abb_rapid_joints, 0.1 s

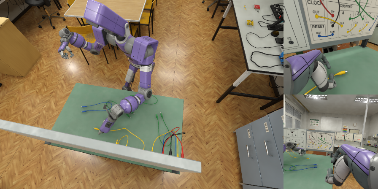R joints 30 36 51 119 97 -97 1, 377 -342 232, 21 63 -75, 88 21 42, 10, tips 18 29 107, 17 65 108, 6 44 74, -10 40 66. L joints 53 21 -7 94 30 -70 39, 631 195 50, 20 -50 -84, -95 -33 -3, 9, tips 18 -30 107, 18 -64 108, 7 -44 74, -10 -40 66. Torso joints 433. Base. Camera 650 629 1018, -37 -32 -87, -59 81 -4
T_ROB_R: MoveAbsJ [30.3,36.3,51.4,118.7,96.8,-96.8,1.2], vmax, fine, tool0;
T_ROB_R: g_MoveTo 10.2;
T_ROB_R: Set_thumb [17.7,29.3,106.7];
T_ROB_R: Set_index [17.4,65.3,108.2];
T_ROB_R: Set_middle [5.8,43.6,73.9];
T_ROB_R: Set_ring [-10.1,39.8,66.0];
T_ROB_L: MoveAbsJ [53.3,21.0,-7.3,93.8,30.3,-69.6,39.5], vmax, fine, tool0;
T_ROB_L: g_MoveTo 9.2;
T_ROB_L: Set_thumb [17.7,-29.8,106.6];
T_ROB_L: Set_index [17.5,-64.4,108.0];
T_ROB_L: Set_middle [6.6,-43.7,74.0];
T_ROB_L: Set_ring [-9.7,-39.8,65.8];
Set_torso [432.8];
Set_base [0.0,0.0,0.0];

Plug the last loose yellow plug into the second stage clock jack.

T_ROB_R: MoveAbsJ [30.3,36.3,51.5,118.7,96.9,-96.8,1.3], vmax, fine, tool0;
T_ROB_R: g_MoveTo 10.0;
T_ROB_R: Set_thumb [17.5,28.6,107.1];
T_ROB_R: Set_index [17.3,65.1,108.1];
T_ROB_R: Set_middle [5.8,43.9,74.2];
T_ROB_R: Set_ring [-10.1,39.8,66.1];
T_ROB_L: MoveAbsJ [55.9,19.9,-7.7,88.6,32.2,-68.1,37.8], vmax, fine, tool0;
T_ROB_L: g_MoveTo 9.6;
T_ROB_L: Set_index [17.3,-65.0,108.2];
T_ROB_L: Set_middle [6.6,-43.9,74.1];
T_ROB_L: Set_ring [-9.7,-39.7,65.8];
